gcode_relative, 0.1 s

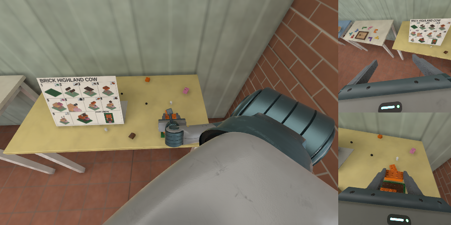R 424 -359 111, 60 -51 -61, -65 -76 0, 62. L 462 398 594, 68 -3 -73, -24 -95 -18, 128. Base. Head -43 55. Camera 105 -48 780, 42 -39 -82, -68 -73 0

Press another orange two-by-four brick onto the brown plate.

T1 G91 G1 X0.6 Y1.7 Z-6.5 A-0.2 B-0.1 C-0.2 S52.3
